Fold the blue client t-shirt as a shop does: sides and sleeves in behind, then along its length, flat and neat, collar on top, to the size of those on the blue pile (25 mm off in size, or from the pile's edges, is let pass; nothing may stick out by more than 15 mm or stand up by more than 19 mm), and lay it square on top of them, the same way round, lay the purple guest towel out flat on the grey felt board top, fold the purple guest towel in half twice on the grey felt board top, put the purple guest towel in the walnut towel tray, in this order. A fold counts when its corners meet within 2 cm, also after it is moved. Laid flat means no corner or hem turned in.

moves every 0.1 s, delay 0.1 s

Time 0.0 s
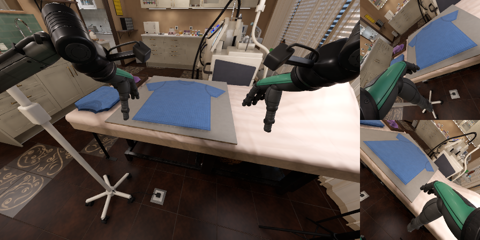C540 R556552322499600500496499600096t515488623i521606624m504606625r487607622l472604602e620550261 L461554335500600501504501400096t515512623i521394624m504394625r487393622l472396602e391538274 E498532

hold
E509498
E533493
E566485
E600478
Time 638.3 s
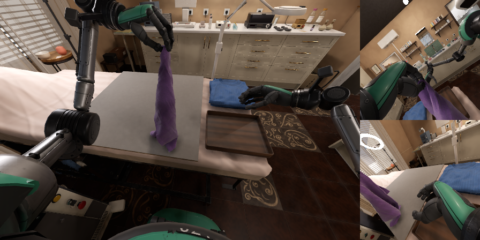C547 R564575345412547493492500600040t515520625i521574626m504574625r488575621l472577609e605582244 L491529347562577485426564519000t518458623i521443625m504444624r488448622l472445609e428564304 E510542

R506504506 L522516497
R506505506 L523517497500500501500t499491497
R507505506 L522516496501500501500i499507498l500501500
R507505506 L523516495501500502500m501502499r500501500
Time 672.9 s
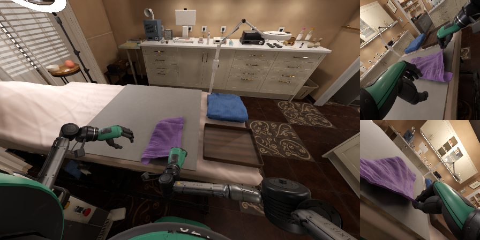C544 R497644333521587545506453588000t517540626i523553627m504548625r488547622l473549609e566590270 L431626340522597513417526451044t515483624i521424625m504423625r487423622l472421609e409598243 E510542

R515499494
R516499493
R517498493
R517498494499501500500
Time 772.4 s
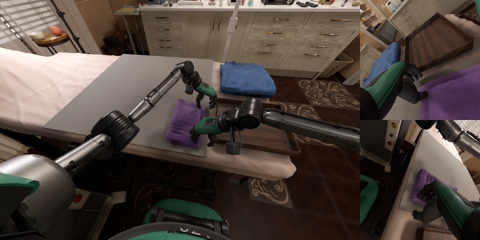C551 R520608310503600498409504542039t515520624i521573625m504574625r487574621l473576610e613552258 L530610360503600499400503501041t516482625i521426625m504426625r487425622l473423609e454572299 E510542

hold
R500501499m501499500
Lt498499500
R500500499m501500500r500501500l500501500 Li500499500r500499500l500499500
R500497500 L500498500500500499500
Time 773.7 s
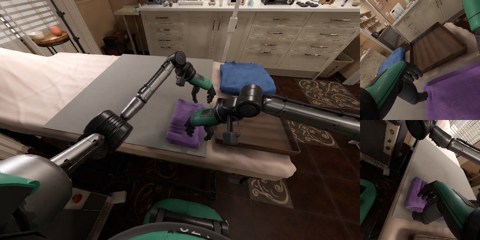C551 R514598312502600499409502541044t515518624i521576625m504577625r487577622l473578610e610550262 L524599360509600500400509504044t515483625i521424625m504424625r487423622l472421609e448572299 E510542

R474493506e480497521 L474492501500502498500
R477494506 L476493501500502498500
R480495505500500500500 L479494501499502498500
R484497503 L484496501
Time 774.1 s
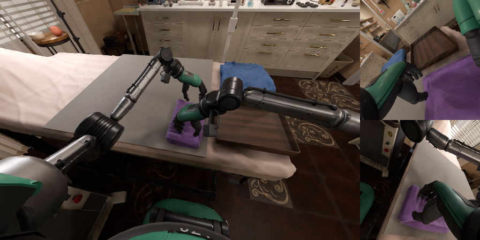C551 R504595314503600498409503541044t515518624i521576625m504577625r487577622l473579610e603549271 L513596361512599499401512507044t515483625i521424625m504424625r487423622l472421609e442573298 E510542

R489497503 L489497500500501499500
L494499500
R499499500
hold
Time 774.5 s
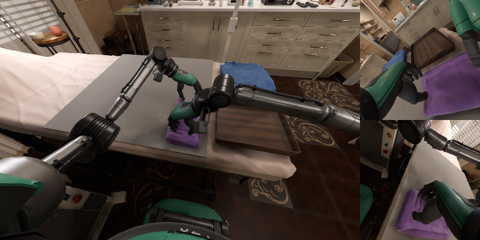C551 R500594315503600498409504541044t515518624i521576625m504577625r487577622l473579610e599549274 L509595361514599499401514508044t515483625i521424625m504424625r487423622l472421609e439573298 E510542

R500500500
hold
R496500501500500499500 L497500501
R493500503499500498500 L493500502500500499500
R488501505499500497500 L487500503500501497500
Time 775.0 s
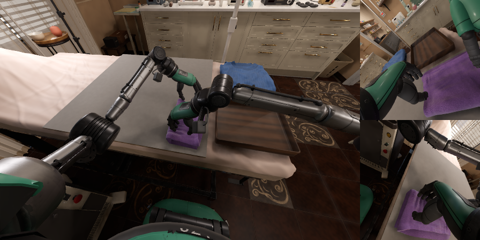C551 R499595316504600498409504541044t515518624i521576625m504577625r487577622l473579610e598549275 L509595361514599499401514508044t515483625i521424625m504424625r487423622l472421609e438573298 E510542

R484502507498500496500m500499500 L483502503499501496500t500499500
R480504508498501494500 L479504504499502495500
R479506510498501493500 L478507505499502494500
R480510509497501493500 L479511504499502494500
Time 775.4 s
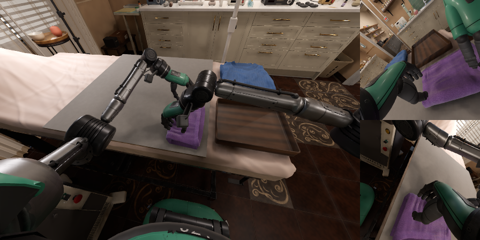C551 R492596319511599495410512541043t515518624i521576625m504576625r487577622l473579610e590549280 L502597363520598498403520510044t515483625i521424625m504424625r487423622l472421609e435574297 E510542

R482514508497501494500 L482514504499502495500
R487516506498501496500 L487516502500501496500
R492516504499501497500e486501505 L492516501500501497500
R496514502500501498500 L496514500500501498500
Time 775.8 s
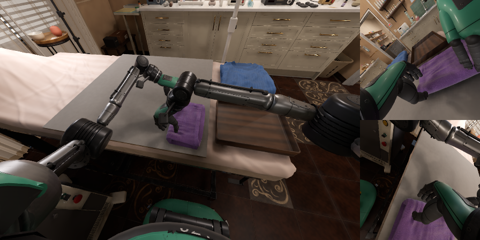C551 R486602322518598491411521542043t515518624i521576625m504576625r487577622l473579610e578549285 L495603364527596496405527512043t515482625i521424625m504424625r487423622l472421609e433575295 E510542

R498509501500501498500 L498509500
R499505500 L500505500500500499500
hold
hold
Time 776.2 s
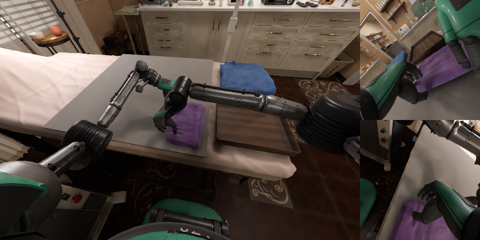C551 R485605322521597490412523542043t515518624i521576625m504576625r487577622l473579610e575549286 L494606364529596496405529513043t515482625i521424625m504424625r487423622l472421609e433576295 E510542

L500499500
L500498500
L502496500500500502500
L504493499500500504500
L509490498501500506500
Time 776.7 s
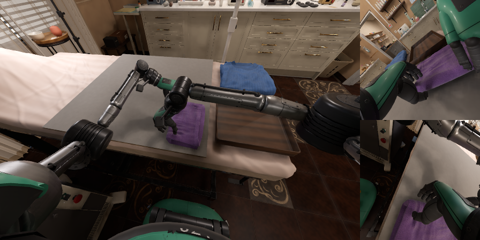C551 R485605322521597490412523542043t515518624i521576625m504576625r487577622l473579610e575549286 L495605364527596496405528513043t515482625i521424625m504424625r487423622l472421609e433576295 E510542

L514489498501500508500
L520491497502500510500
L524495497502500511500
L526501497502500510500
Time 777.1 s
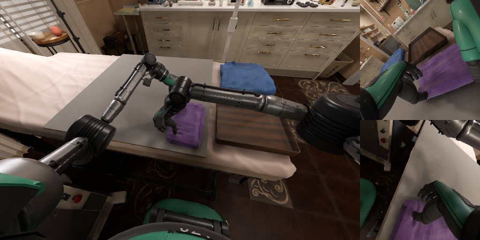C551 R485605322521597490412523542043t515518624i521576625m504576625r487577622l473579610e575549286 L501602363515599498402515513043t515482625i521424625m504424625r487423622l472421609e435574297 E510542

L526504497501500509500
L523506496501500507500
L519506497501500506500
L514505498501500504500
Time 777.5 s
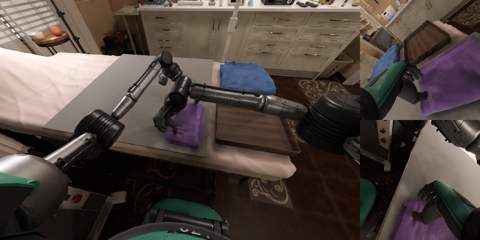C551 R485605322521597490412523542043t515518624i521576625m504576625r487577622l473579610e575549286 L511604362503600499401503513043t515482625i521424625m504424625r487423622l472421609e442571299 E510542

L510503499
L505502499500500501500
hold
hold
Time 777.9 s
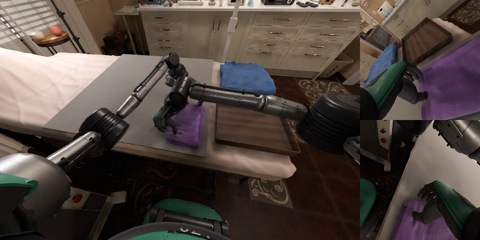C551 R485605322521597490412523542043t515518624i521576625m504576625r487577622l473579610e575549286 L514605362499600500401500514043t515482625i521424625m504424625r487423622l472421609e446570300 E510542

L500503500
L500506500
L500508499
L500508499
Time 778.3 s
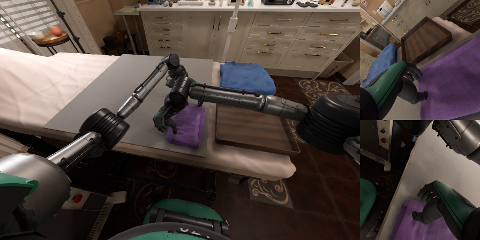C551 R485605322521597490412523542043t515518624i521576625m504576625r487577622l473579610e575549286 L514607362500600500401500513043t515482625i521424625m504424625r487423622l472421609e446571300 E510542

L500508500
L501507500
L503507501
L505506502
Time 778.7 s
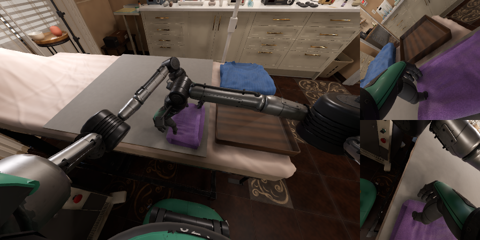C551 R485605322521597490412523543043t515518624i521576625m504576625r487577622l473579610e575549286 L514610362500600500401500514043t515483625i521424625m504424625r487423622l472421609e447572299 E510542

hold
L502504501t500498499
hold
Lt499497499
Lt499496500m500498501
L502503501t499495500i499497501m500497501
L503503501
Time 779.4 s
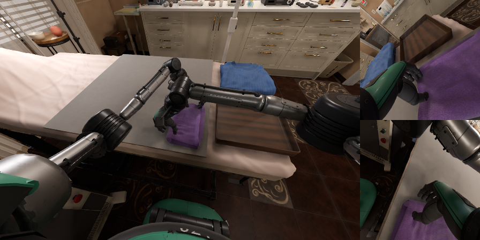C551 R485605322521597490412523543043t515518624i521576625m504576625r487577622l473579610e576549287 L515610362500600500401500514044t516485624i521426625m504426625r487423622l472421609e448571300 E510542

L504503501t499495500
L504503501i500496501
R501500500 L504503501m500497501
L504504500t499495499
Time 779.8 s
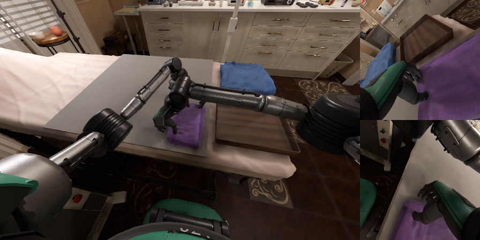C551 R485605322521597490412523543043t515518624i521576625m504576625r487577622l473579610e576549287 L516610363500600500401500514043t516483625i521426626m504425625r487423622l472421609e449571300 E510542

Lm499497501
Li500495500
Lt499496500
Lt499497500m500497501
Li500494500
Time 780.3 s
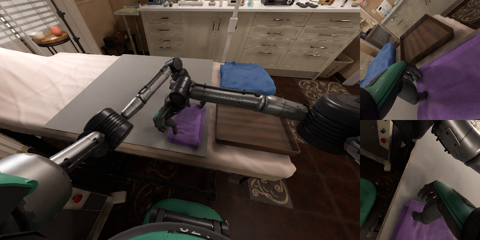C551 R485605322521597490412523543043t515518624i521576625m504576625r487577622l473579610e576549286 L517610363500600500401500513042t515482624i521425625m504424625r487423622l472421609e449571300 E510542

L502503500
L502500500m500497501
L502497500500500499500
L501492500500500498500
L500487500499500498500t499498500e495496502
L495484500499500496500i500499500m500499500e492496502
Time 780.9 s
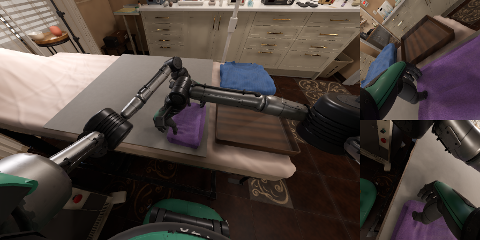C551 R485605322521597490412523543043t515518624i521576625m504576625r487577622l473579610e575549286 L517609362501600500401501513043t514480624i521421625m504422626r487423622l472421609e449571300 E510542

L490485500499500494500t501502500i500503500m500502499
L484489501499500494500t501503500i500504500
L480494501499500495500
L478496501499500495500i500502500m500501500
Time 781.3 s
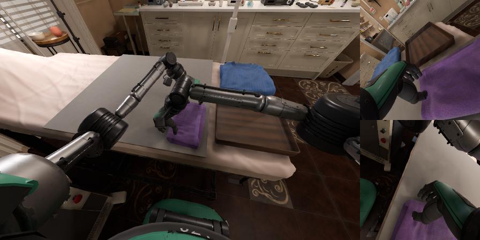C551 R485605322521597490412523543043t515518624i521576625m504576625r487577622l473579610e576550286 L514603363508600499401508513043t515481624i521422626m504423625r487423622l472421609e444571300 E510542

L478497501500500496500
L478497501499500496500
L478498502499500495500
L478500502499500494500
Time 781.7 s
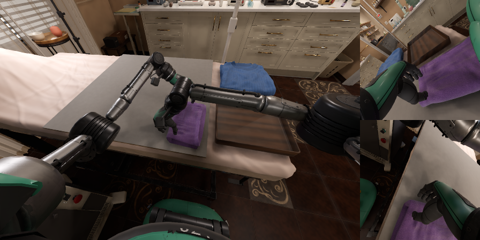C551 R485605322521597490412523542043t515518624i521576625m504576625r487577622l473579610e575550286 L505602363514599498402514513043t515482624i521424626m504424625r487423622l472421609e438573298 E510542

L478503501499500493500
L482507501499500493500
L487510501499500494500
L493510501499500495500
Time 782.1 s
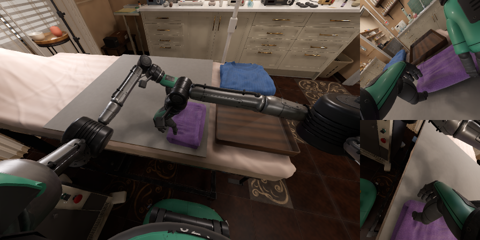C551 R485605322521597490412523543043t515518624i521576625m504576625r487577622l473579610e576550286 L496603364524597497404524513043t515482624i521424626m504424625r487423622l472421609e433575296 E510542

L496508500499500497500
hold
L500501500
hold
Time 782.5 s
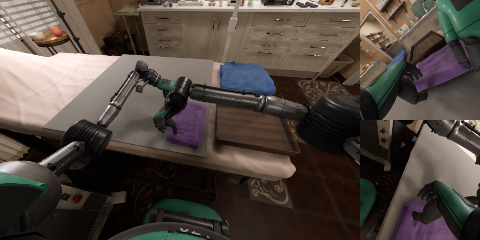C551 R485605322521597490412523543043t515518624i521576625m504576625r487577622l473579610e575550286 L494606364528596496405529513043t515482624i521424626m504424625r487423622l472421609e432576295 E510542

hold
R500503500 L501502500
R500506500 L502505500
R501508500 L502507500
R501507501 L502507501
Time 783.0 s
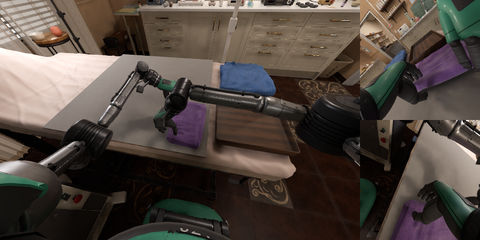C551 R485607322521597490412523543043t515518624i521576625m504576625r487577622l473579610e575550286 L495607364528596496405529513043t515482624i521424626m504424625r487423622l472421609e433576295 E510542

R501507501 L502506501
R501507500 L502505501
hold
L500501500
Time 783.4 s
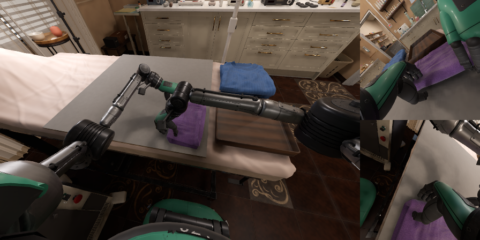C551 R486610323521597490412523543043t515518624i521576625m504576625r487577622l473579610e575552286 L496610365528596495405529513043t515482624i521424626m504424625r487423622l472421609e434576295 E510542

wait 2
R500501500 L500501500
R500502500 L500502500
Rt501500500
R500501500
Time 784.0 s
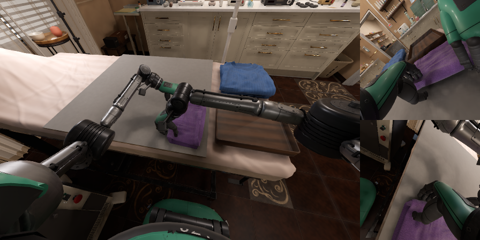C551 R486610323521597490412523543043t515518624i521576625m504576625r487577622l473579610e575552286 L496611365528596496405529513043t515482624i521424626m504424625r487423622l472421609e434576295 E510542

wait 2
R500501499 L500501500
R500502499 L500502500
L500502499
hold
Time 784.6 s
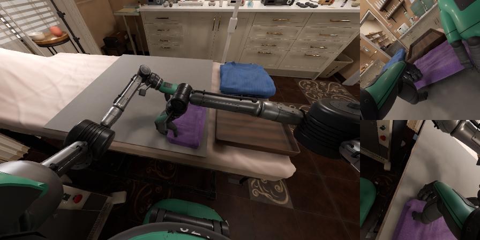C551 R486611323521597490412523543043t515518624i521576625m504576625r487577622l473579610e575552286 L496611365528596496405529513043t515482624i521424626m504424625r487423622l472421609e434576295 E510542

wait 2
R501503500 L500503500
R501504500
L500504500t501501501
hold
